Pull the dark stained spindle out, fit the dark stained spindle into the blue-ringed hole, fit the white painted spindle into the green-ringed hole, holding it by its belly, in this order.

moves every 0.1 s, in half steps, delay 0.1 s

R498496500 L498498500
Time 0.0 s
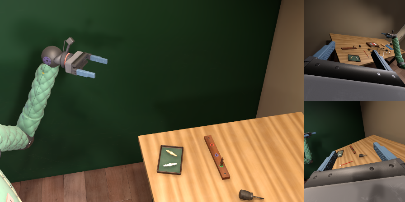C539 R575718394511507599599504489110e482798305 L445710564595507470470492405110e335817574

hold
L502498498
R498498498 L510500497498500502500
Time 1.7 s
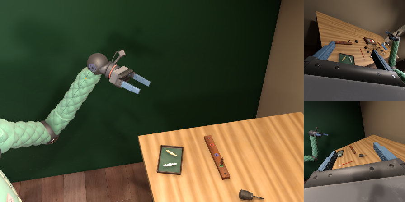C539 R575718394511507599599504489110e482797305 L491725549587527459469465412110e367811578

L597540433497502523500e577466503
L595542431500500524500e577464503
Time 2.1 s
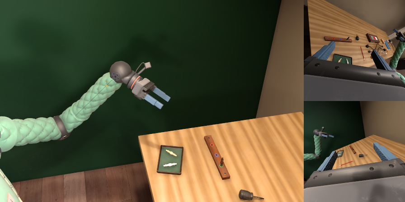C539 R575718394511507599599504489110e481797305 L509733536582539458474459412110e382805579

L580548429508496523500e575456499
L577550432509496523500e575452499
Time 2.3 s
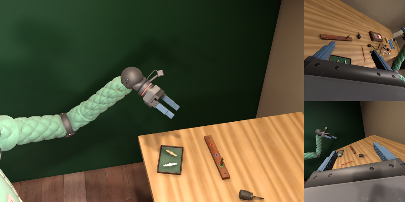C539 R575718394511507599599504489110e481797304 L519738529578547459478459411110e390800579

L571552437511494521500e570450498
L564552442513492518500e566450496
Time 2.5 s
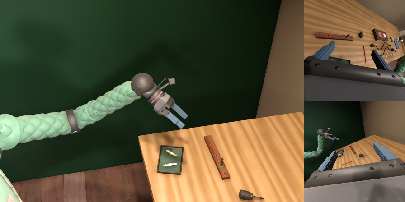C539 R575718394511507599599504489110e481797304 L530746520574557463484461409110e398795579

L559552449515490518500e564448494
L554552455517490518500e562448493
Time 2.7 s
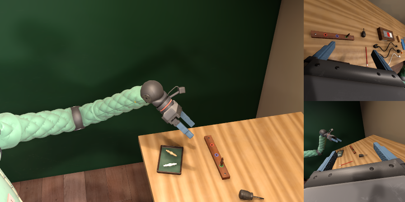C539 R575718394511507599599504489110e481797304 L537752513571563468489465407110e404789579

L547548465517490516500e556448494
L540546472518490511500e549452493
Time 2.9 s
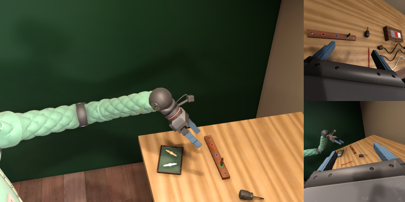C539 R575718394511507599599504489110e481797304 L543757509567569475495470405110e411784579

L537544480518490509500e547452493
L534540485518488509500e545452491
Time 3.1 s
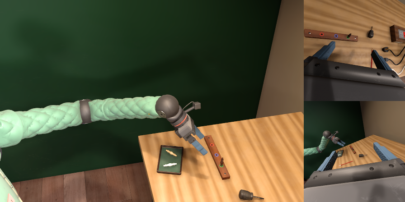C539 R575718394511507599599504489110e481797304 L547763506565574482500476403110e415778578

L529536492517488508500e541456492
L524530498517490506500e535460491
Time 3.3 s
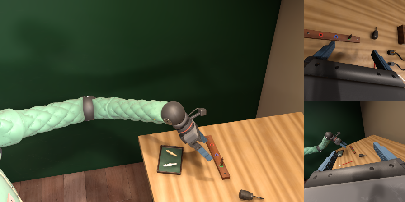C539 R575718394511507599599504489110e481797304 L551767505563577490505483402110e420773578

L521528503515490506500e531464491
L519522505513490504500e529466492
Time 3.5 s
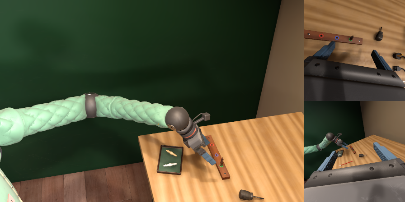C539 R575718394511507599599504489110e481797304 L554771505562579497509489401110e423768578

L515518504512492502500e525476490
L511512506510494502500e521478491
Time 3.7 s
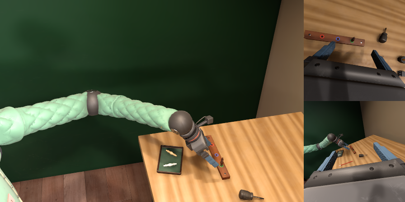C539 R575718394511507599599504489110e481797304 L556774505561579503513494401110e426764578

L507508505508496501500e517484491
L505508507506496501500e513488494
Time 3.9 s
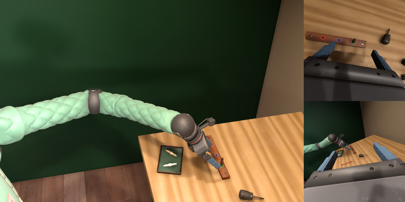C539 R575718394511507599599504489110e481797304 L558775506560580507514497401110e427762577

L503504506e513494492
L501498504502498500500e509498493
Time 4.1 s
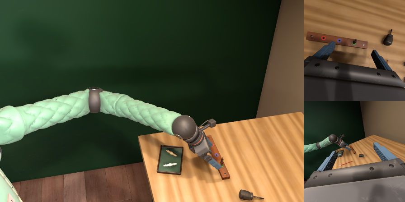C539 R575718394511507599599504489110e481797304 L558776506560580509515499401110e428760577

hold
hold
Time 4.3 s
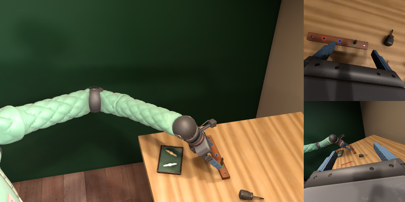C539 R575718394511507599599504489110e481797304 L559776506560580510516500401110e429759577

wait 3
L496496501
L496494501
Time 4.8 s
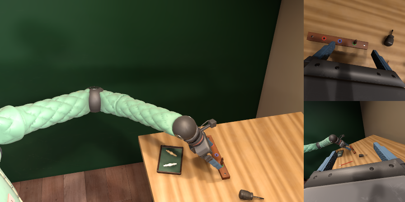C539 R575718394511507599599504489110e481797304 L558776506560580510516500401110e429759577

L496494503
hold
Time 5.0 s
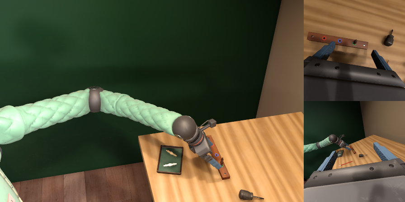C539 R575718394511507599599504489110e481797304 L558776506560580510516500401110e429759577

hold
hold
L500502498500500500460
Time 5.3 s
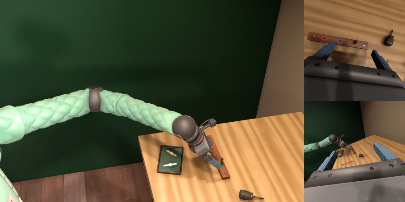C539 R575718394511507599599504489110e481797304 L558776506560580510516500401110e428759577

L506508497500500500460
L516522500500500500460
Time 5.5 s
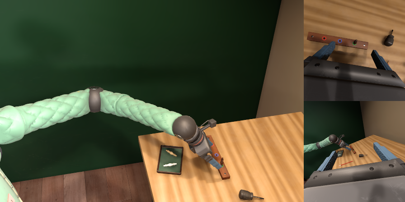C539 R575718394511507599599504489110e481797304 L559777506560580510516500401108e429759577

L527532502500500500460
L531540503500502500460
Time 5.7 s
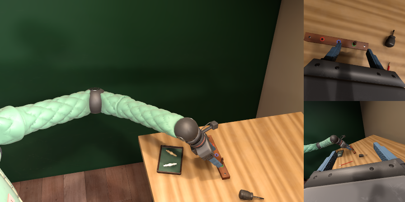C539 R575718394511507599599504489110e481797304 L561780506559580510516500401070e429760576

L529540504500500498460
L519528505500500498464
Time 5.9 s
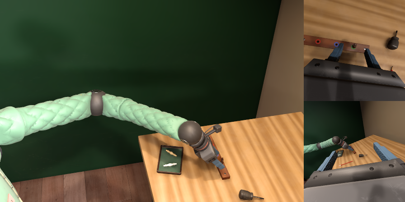C539 R575718394511507599599504489110e481797304 L564783506559580510516500401064e431762574

L509514503
L502502502
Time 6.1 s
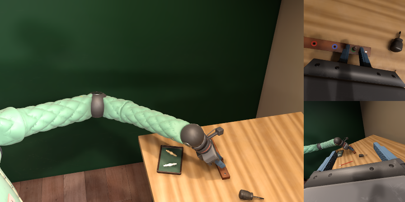C539 R575718394511507599599504489110e481797304 L566787507560580510516500401028e431763573

hold
hold
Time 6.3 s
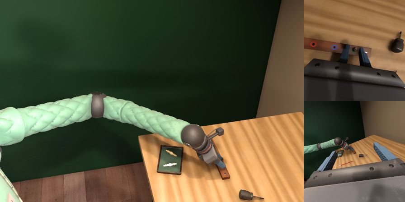C539 R575718394511507599599504489110e481797304 L567788507560580510516500401028e431764573

L498496500
hold
L498496500
hold
L498496500
hold
L498496500
L498496500500500500472
hold
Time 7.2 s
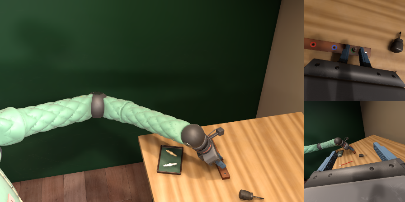C539 R575718394511507599599504489110e481797304 L567787507560580510516500401028e431764573

hold
hold
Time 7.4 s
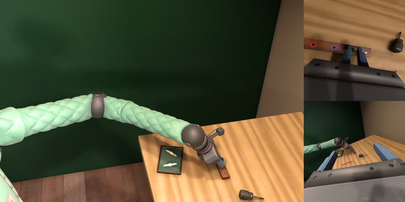C539 R575718394511507599599504489110e481797304 L567787507560580510516500401012e432763573

hold
L498494500
L498492500
L496482501
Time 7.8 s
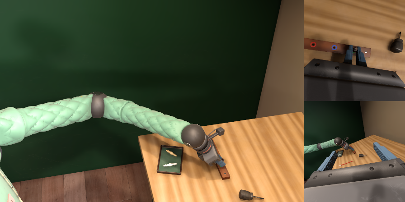C539 R575718394511507599599504489110e481797304 L567787507559580510516500401012e432763573

L496472501
L496468503
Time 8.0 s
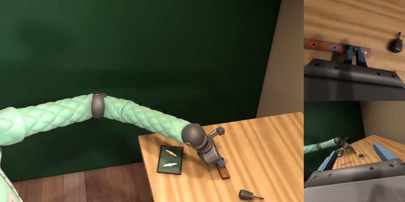C539 R575718394511507599599504489110e481797304 L567786507559580510516500401012e432763573

L495476507
L493486521
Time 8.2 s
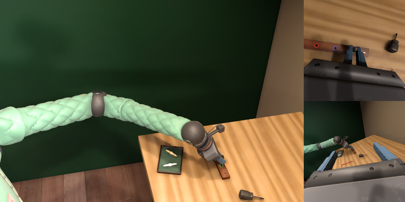C539 R575718394511507599599504489110e481797304 L567783507560580510516500401012e432762573

L492492540
L488496556
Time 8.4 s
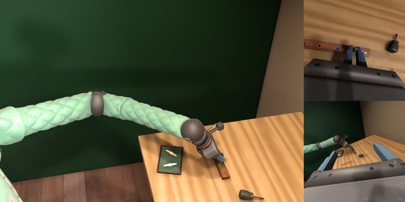C539 R575718394511507599599504489110e481797304 L566782509560580510516500401012e431761574

L485498561
L485502551
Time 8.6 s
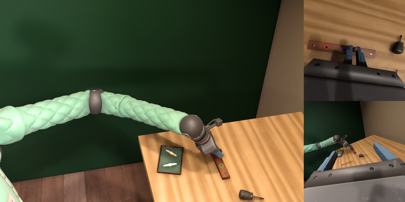C539 R575718394511507599599504489110e481797304 L565782516560580510516500401012e428761577

R496496501 L491506534
L494508515
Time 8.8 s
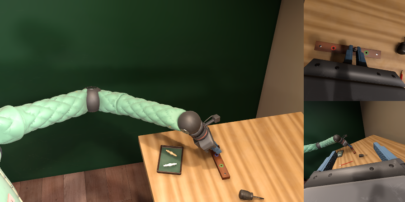C539 R575718394511507599599504489110e481797304 L564782520560580509516500401012e425761579

L497504507
L498500500
